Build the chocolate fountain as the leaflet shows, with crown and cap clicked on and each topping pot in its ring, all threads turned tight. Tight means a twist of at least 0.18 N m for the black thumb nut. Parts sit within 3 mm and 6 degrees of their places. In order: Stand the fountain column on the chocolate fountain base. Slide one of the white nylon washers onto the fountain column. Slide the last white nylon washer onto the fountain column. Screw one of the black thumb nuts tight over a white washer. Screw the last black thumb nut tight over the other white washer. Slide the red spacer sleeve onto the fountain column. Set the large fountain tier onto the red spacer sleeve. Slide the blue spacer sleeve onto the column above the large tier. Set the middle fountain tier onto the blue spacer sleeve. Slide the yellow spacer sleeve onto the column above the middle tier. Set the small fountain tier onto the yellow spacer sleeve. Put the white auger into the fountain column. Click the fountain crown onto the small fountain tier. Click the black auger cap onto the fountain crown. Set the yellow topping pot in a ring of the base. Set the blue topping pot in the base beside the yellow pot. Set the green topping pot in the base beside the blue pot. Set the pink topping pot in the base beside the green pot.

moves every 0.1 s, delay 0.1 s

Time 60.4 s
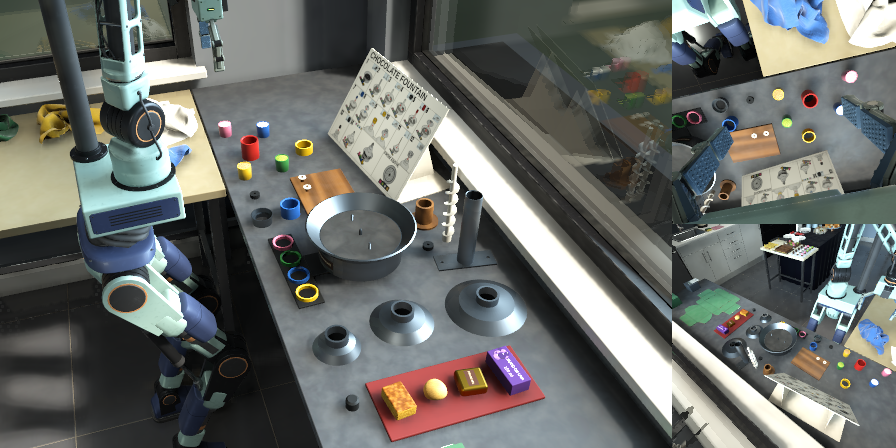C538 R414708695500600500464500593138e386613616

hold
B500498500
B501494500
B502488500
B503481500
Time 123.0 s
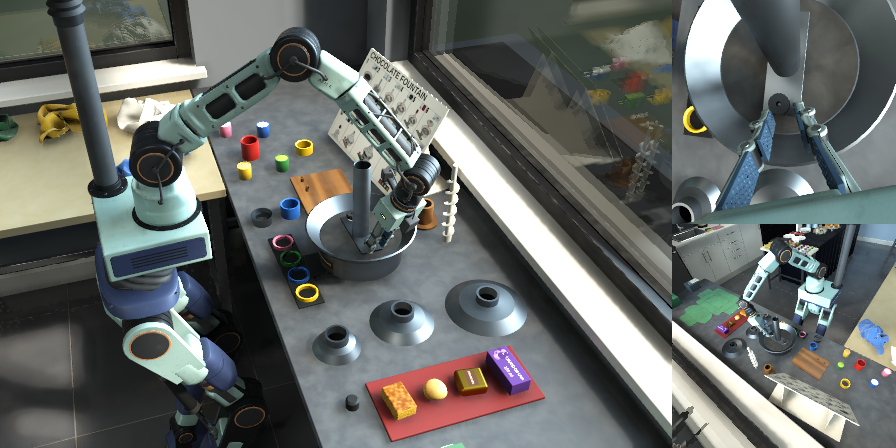C538 R519773587473591532577501564030e476651579

R485499511
R496499493
R511500478
R517500478
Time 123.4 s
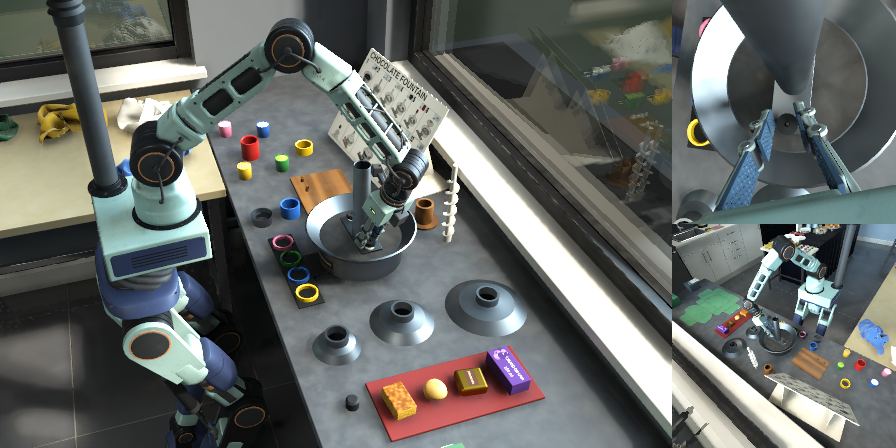C538 R515772590473591532577500564030e473647581

R515500490
R504500508
R489500522
R482500523
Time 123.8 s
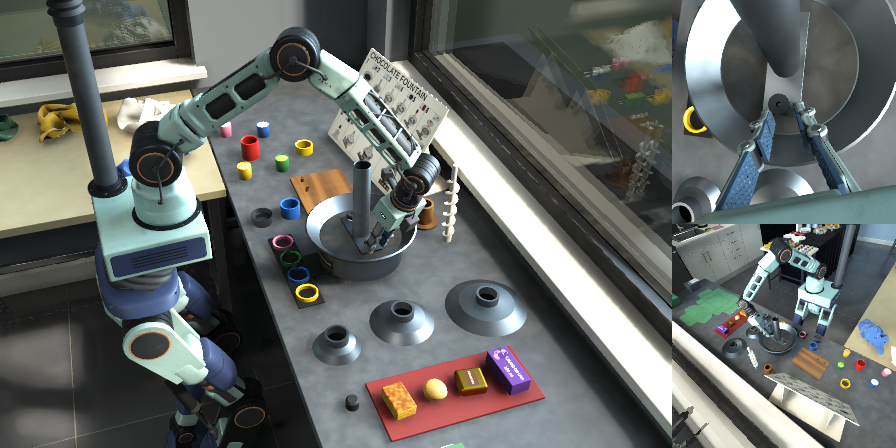C538 R518772589472591532577501564030e475649580

R486500511
R496500493
R510500478
R517500479
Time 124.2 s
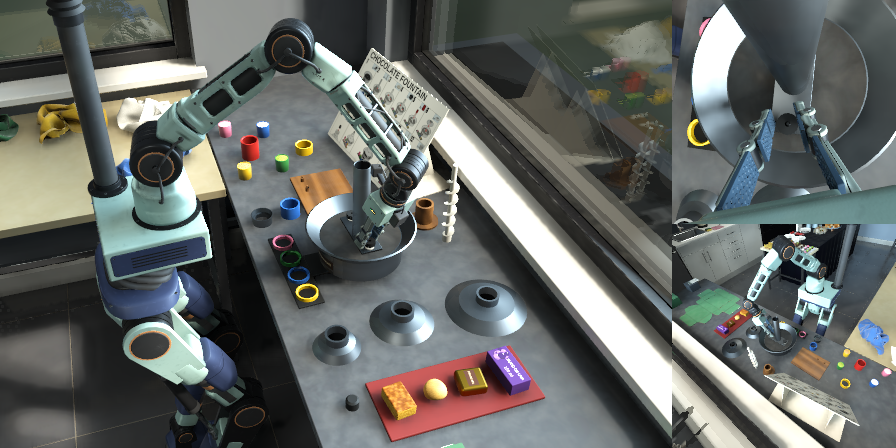C538 R515772590473591532576500564030e473647581

R515500490
R504500507
R490500522
R482500523
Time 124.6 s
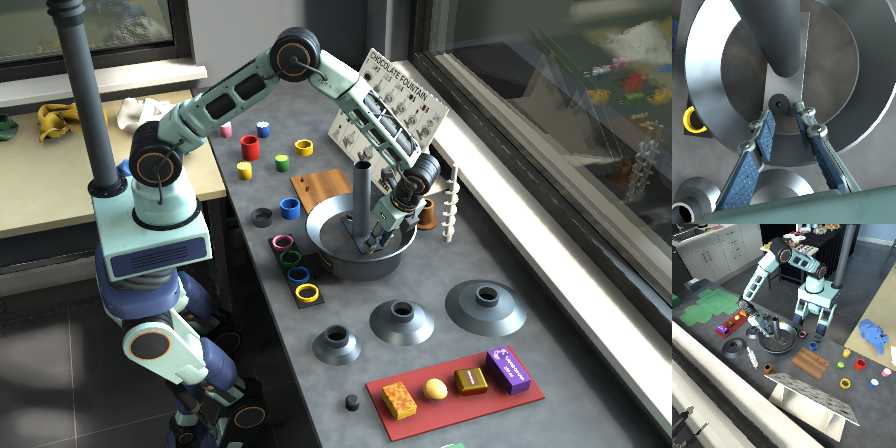C538 R519773587472591532577501564030e476651579

R485499511
R497500493
R511500478
R518500478
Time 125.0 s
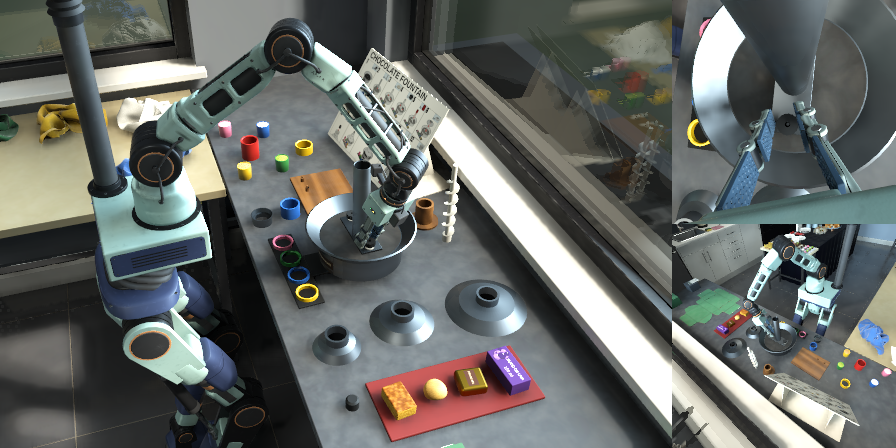C538 R516772590473591532576500564030e473647581

R515500491
R504500508
R489500523e494493514
R483500523e490489513
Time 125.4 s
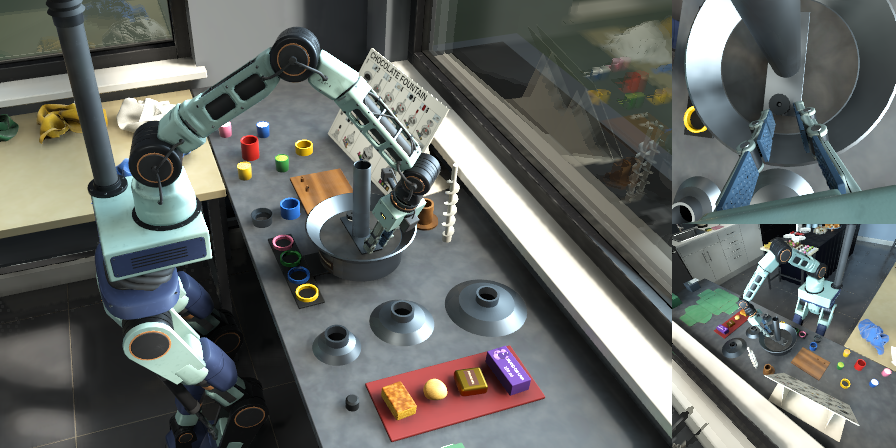C538 R519772587472591532577501564030e476651579

R485500510e492491504
R496500493e498497496
R511500478e507507490
R518500477
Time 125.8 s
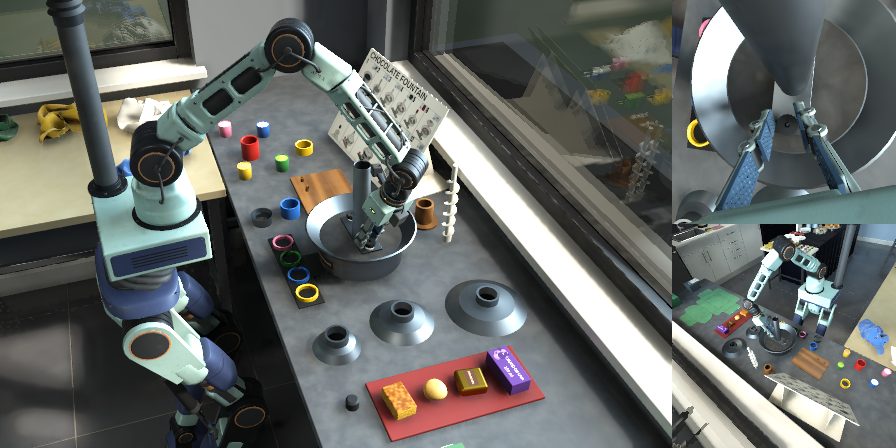C538 R515772590473591532576500564030e473647581

R515500490
R504500508
R489500523
R482500523
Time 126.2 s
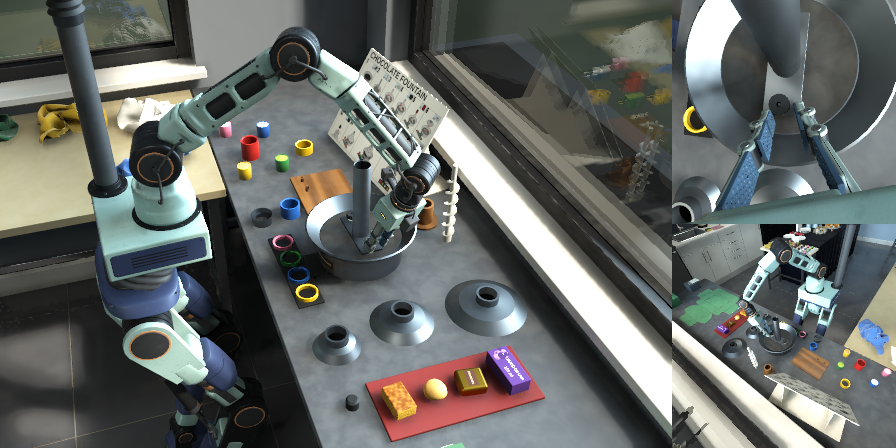C538 R519772587473591532577501564030e476651579

R486500511
R496500493
R510500478
R517500478
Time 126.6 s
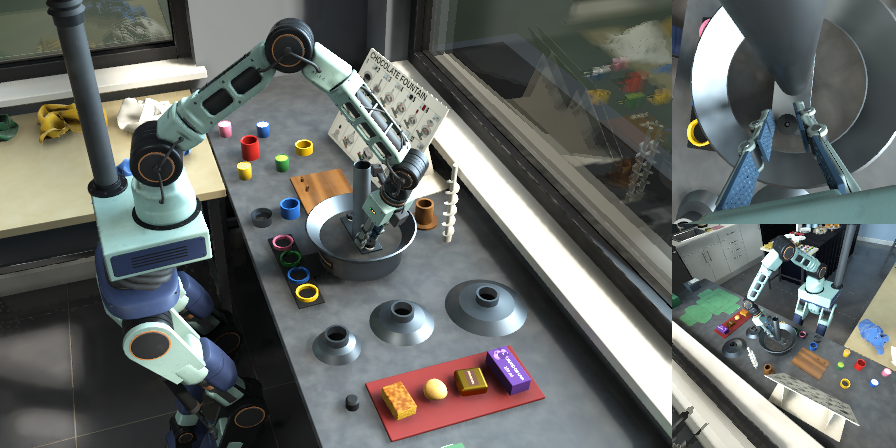C538 R515772590473591532577500564030e473647581

R515500490
R505500507
R489500522
R482500523
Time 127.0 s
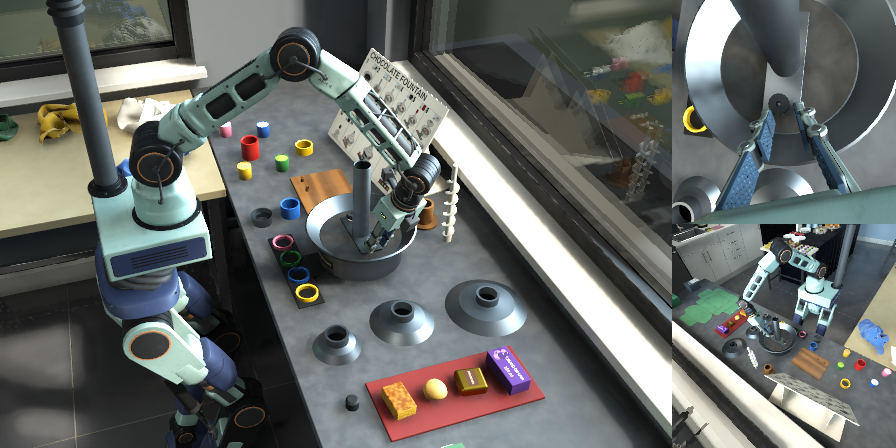C538 R519772587473591532577501564030e476651579

R485500511
R496500493
R510500478
R517500478
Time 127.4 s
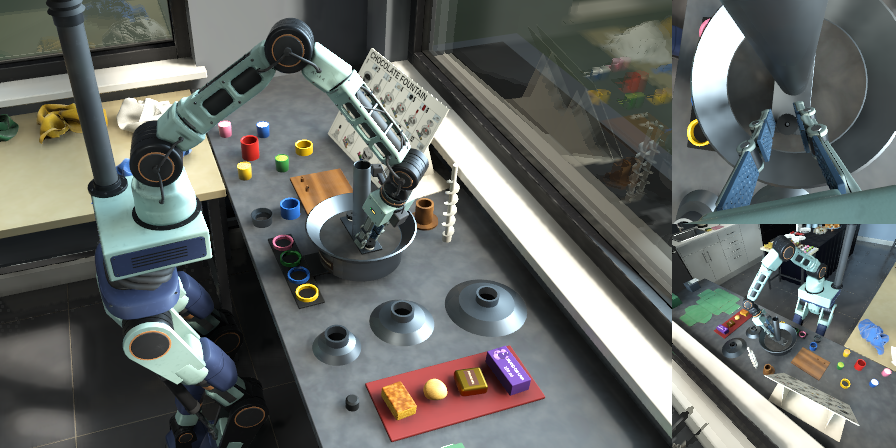C538 R515772590473591532576500564030e473647581

R515500490
R505500508
R490500522
R482500523
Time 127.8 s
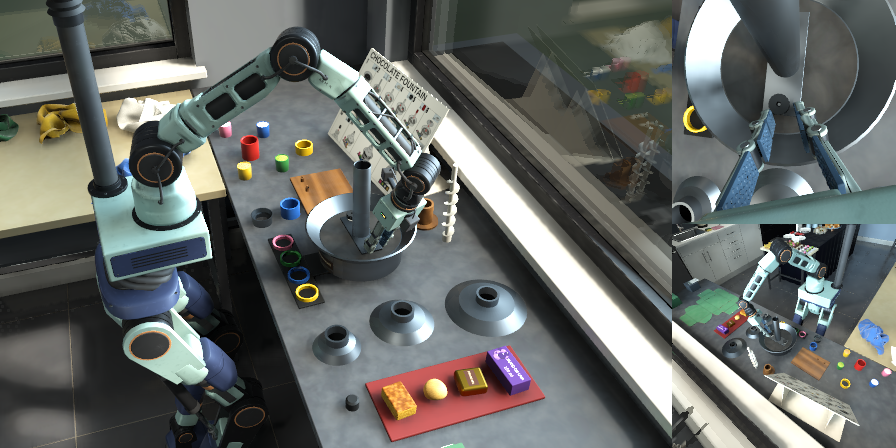C538 R519772587472591532577501564030e476651579

R485500512
R491500500
hold
R498500498
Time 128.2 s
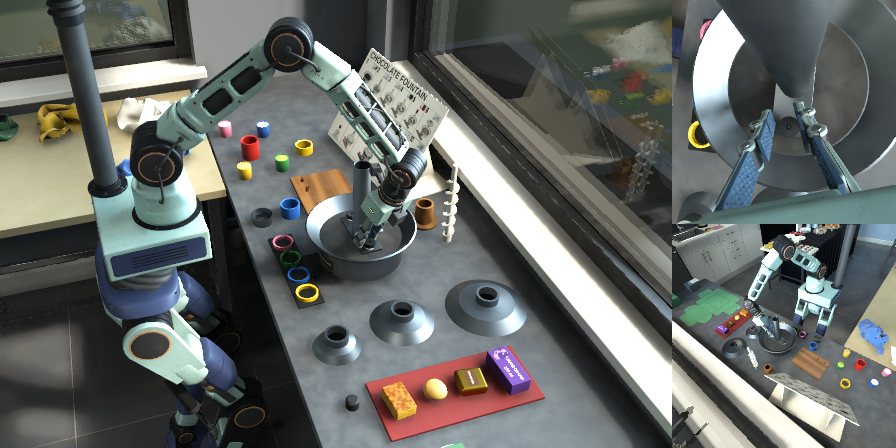C538 R514772591473591532577500564030e473647581

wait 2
R508500485
R517500476
R519500481
R511500498
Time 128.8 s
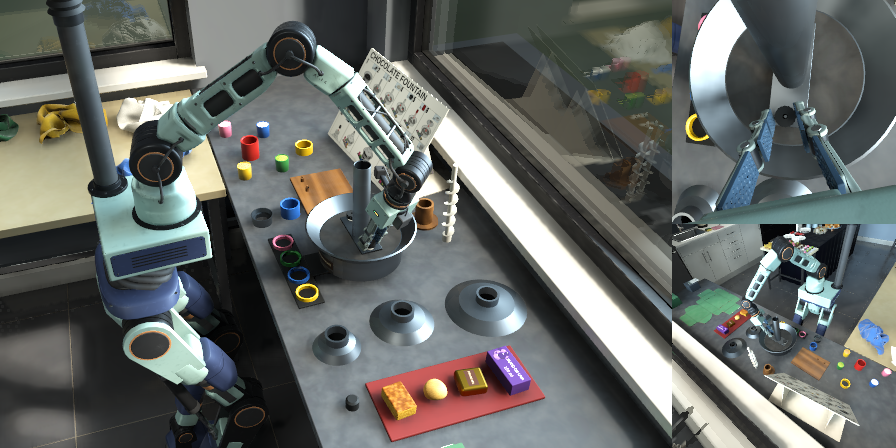C538 R518772587473591533577500564030e475649579

R497500516
R484500524
R482500519
R489500504
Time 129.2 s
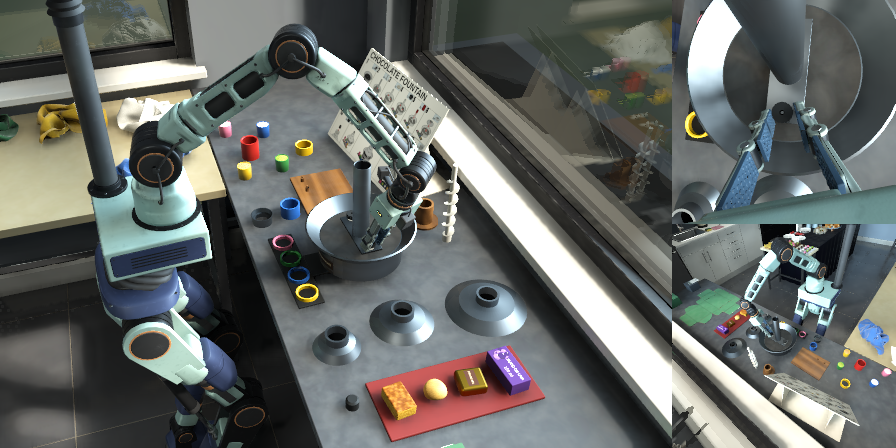C538 R517772589473591532577501564030e475649581

R503500485
R514499477
R511500485
R500500503
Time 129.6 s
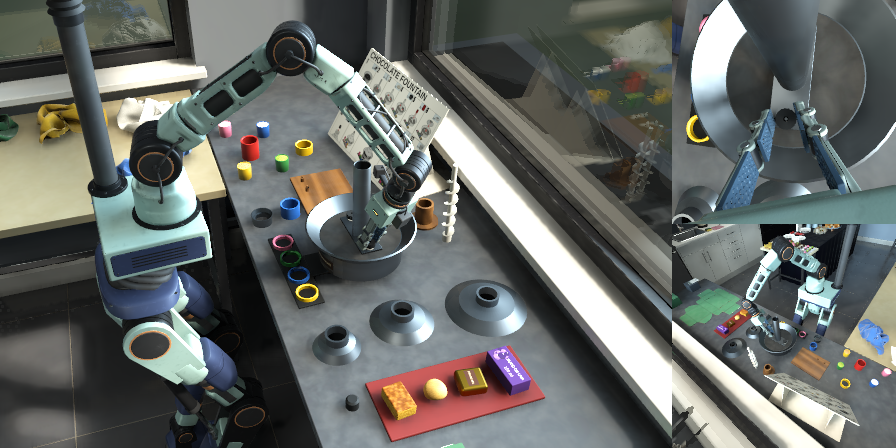C538 R518772587473590533576500565030e475649579

R496500508
hold
hold
hold
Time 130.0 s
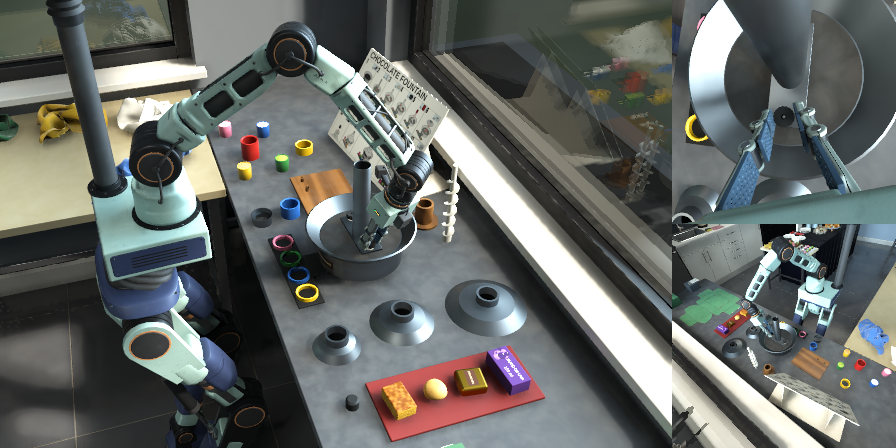C538 R517772589473591532577500564029e475649580

R500500500500500500471
hold
hold
hold
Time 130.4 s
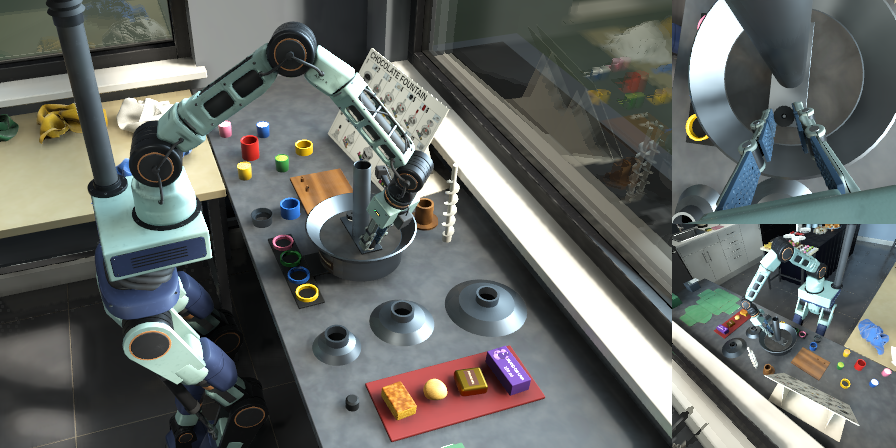C538 R517772589473591532577500564026e475649580

hold
hold
R500500500500502500500
R500500500500508500500
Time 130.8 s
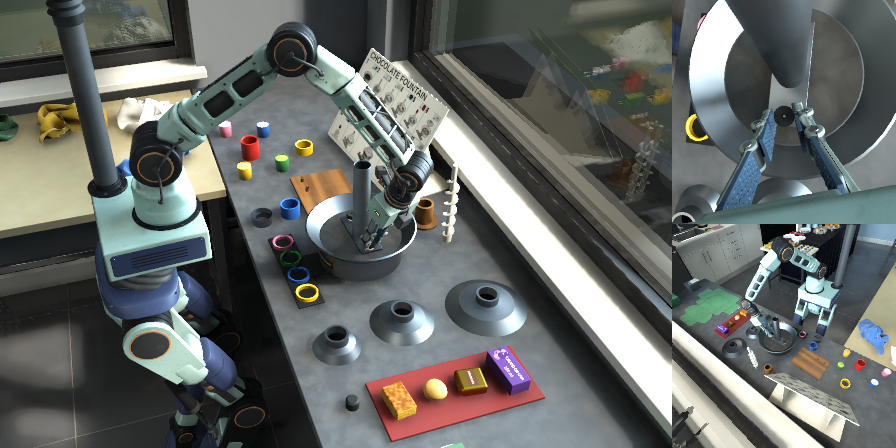C538 R517772589473591532577500564025e475649580

R500500500500515500500
R500500500500519500500
R500500500500519500500e493492500
R500500500500514500500
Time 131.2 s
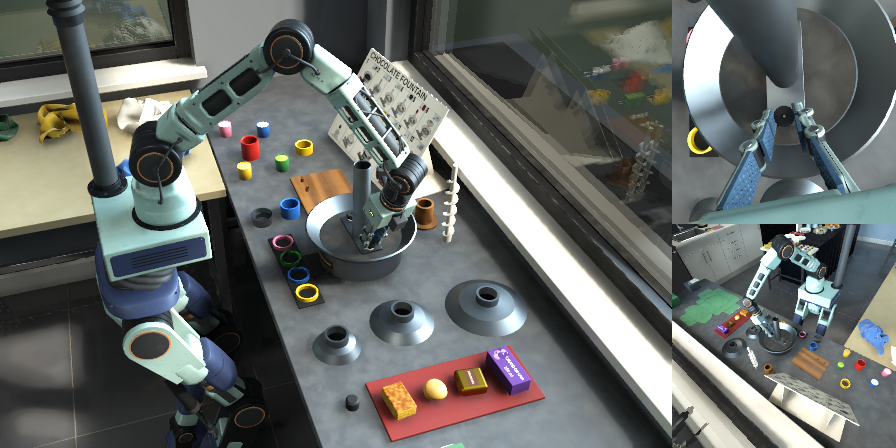C538 R517772589479591537587500549025e473646579

R500500500500510500500
R500500500500508500500
R500500500500499500500
hold
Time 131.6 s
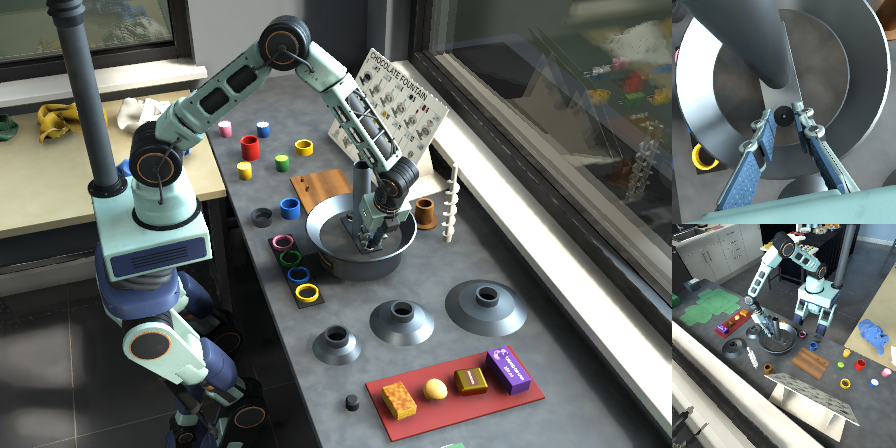C538 R516772589485591540593500536025e471645579

hold
hold
hold
R500500500500503500500
R500499500499507500500
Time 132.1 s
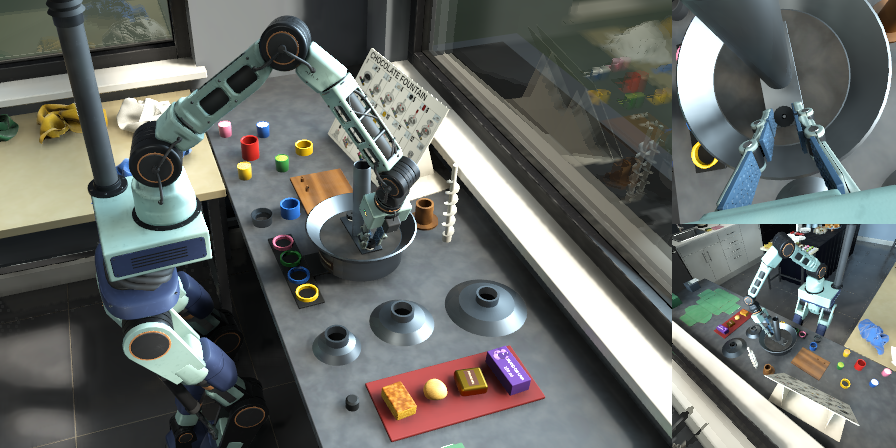C538 R516772589484591539592500539025e472645579

R500499500499510500500
R500500500500497500500
hold
hold
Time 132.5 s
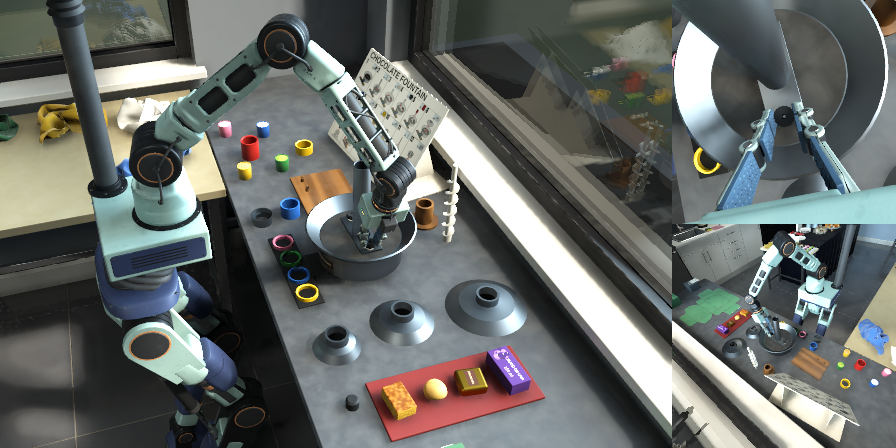C538 R516772589485591539594500535025e471644579

hold
hold
R500500500500500500540
R500500500500500500540
R500500500500500500540
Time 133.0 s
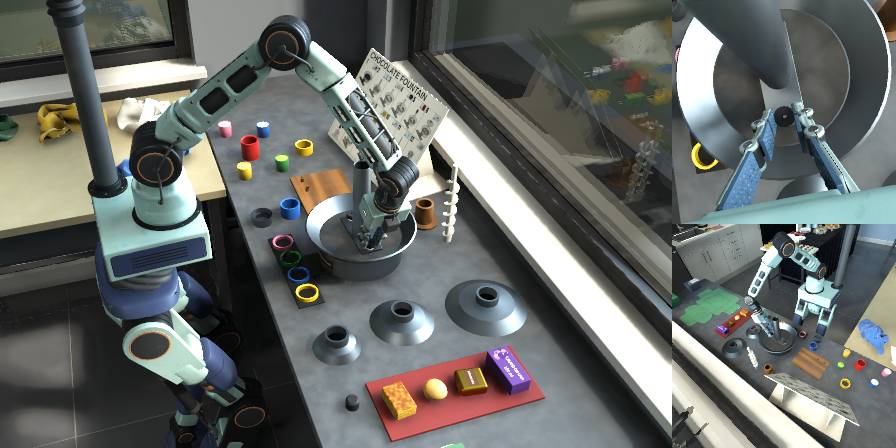C538 R516772589484591539593500538027e471645579

R500500500500500500540
R500500500500500500538
hold
hold
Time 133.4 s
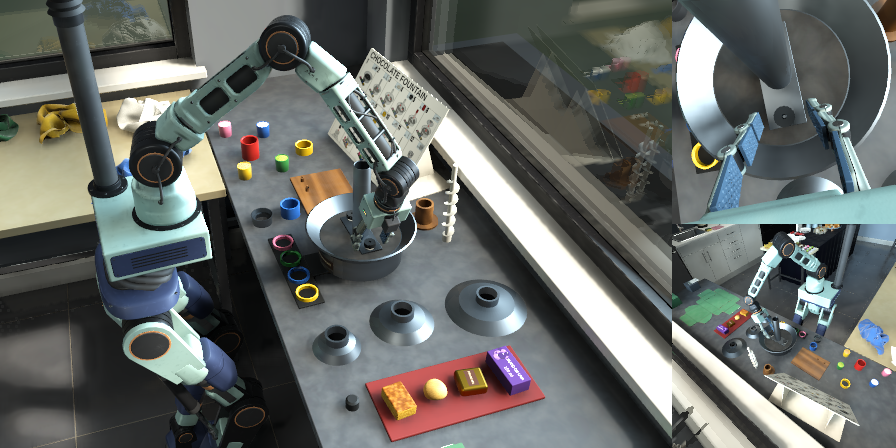C538 R516772589484591539593500538070e472645579

hold
R501495498
R502484493
R497475488500501501500
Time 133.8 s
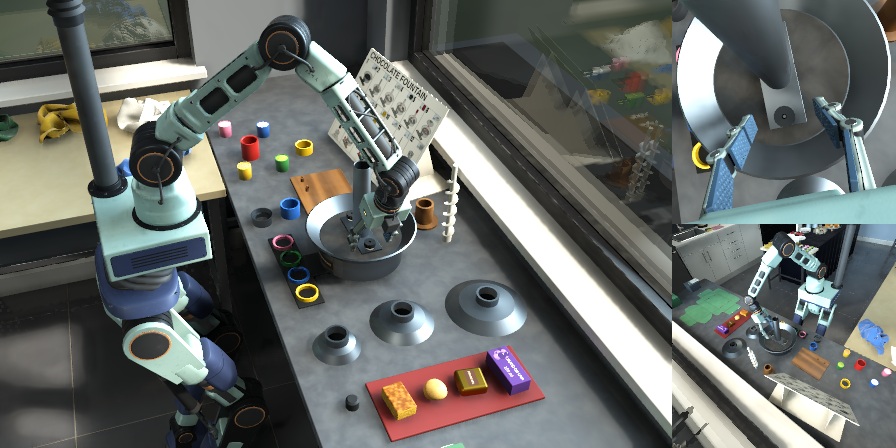C538 R517772589484591539593500538080e471644579

R486473486500502501500
R471473489499502500500
R457476497
R448479508499499500500
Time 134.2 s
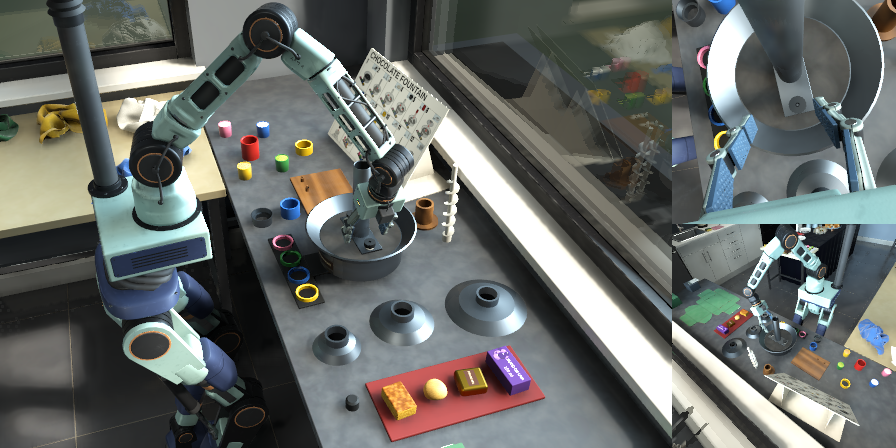C538 R511761583485591539593500536080e463636577

R447483520500497501500
R447487532500495501500
R451491540500493501500
R457494545501492501500
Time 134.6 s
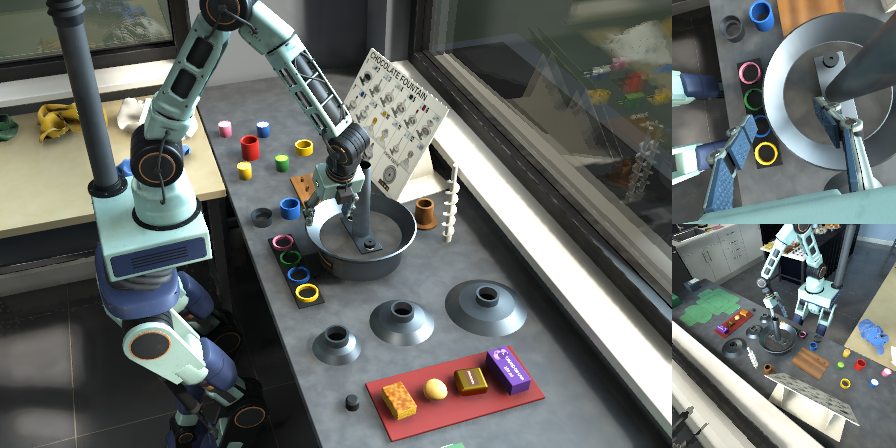C538 R488753591484591538592500539080e444623578

R461496550501491502500
R464497554501491502500
R468499555501491501500
R471500556502490501500
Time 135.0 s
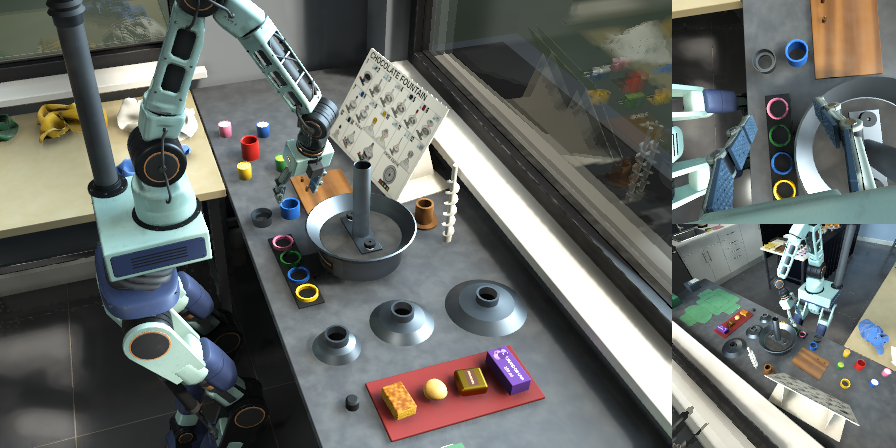C538 R470751612479591536587501550080e433618582

R474501557502490501500
R477502558502490501500
R478503560502490502500
R479505561502490502500
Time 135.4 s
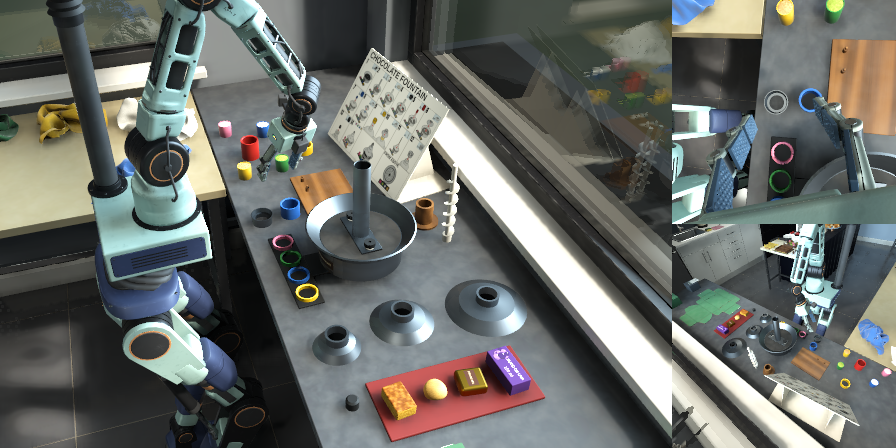C538 R458752636472590533578501563080e431619589

R481506561503491501500
R482506562503491501500
R484507563502490501500
R485509563502490501500
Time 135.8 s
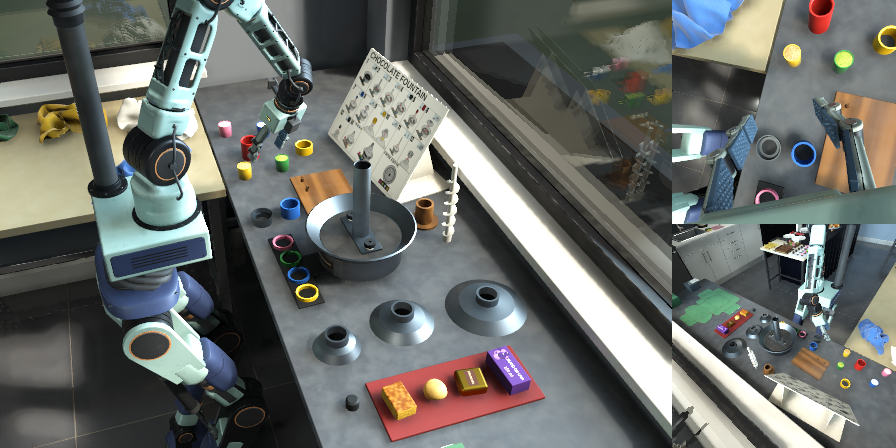C538 R448754663465589531568501573080e435624602

R486511563502491501500
R487512561502492501500
R487514563502492501500
R488517561502493501500
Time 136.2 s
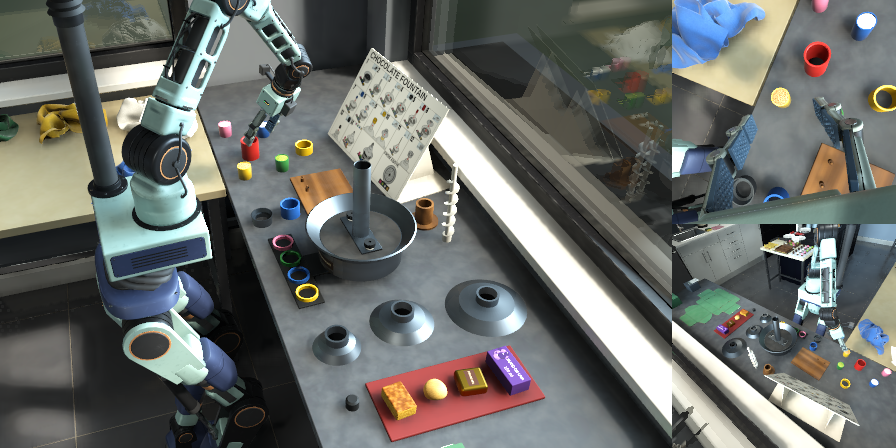C538 R442758689460588526556501583080e439635619

R488520557502495501500
R490522547502498501500e499533532
R493521530
R496516517502502500500
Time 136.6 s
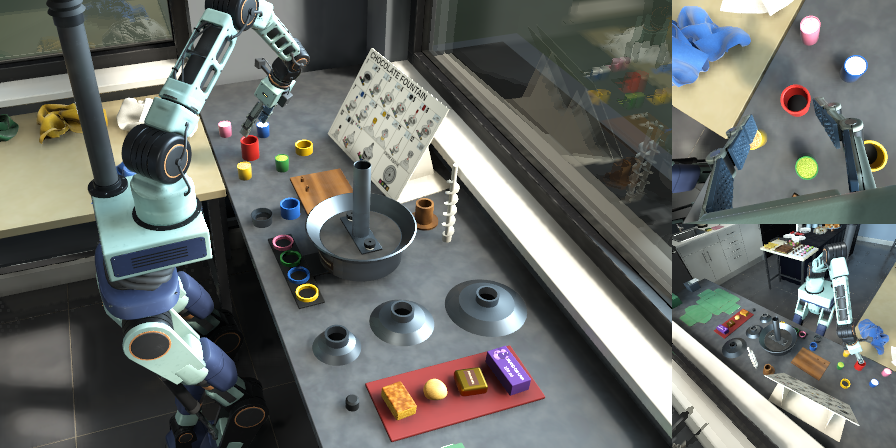C538 R436766713456587523549502587080e439650635

R500507507
R501502501501501499500
hold
hold
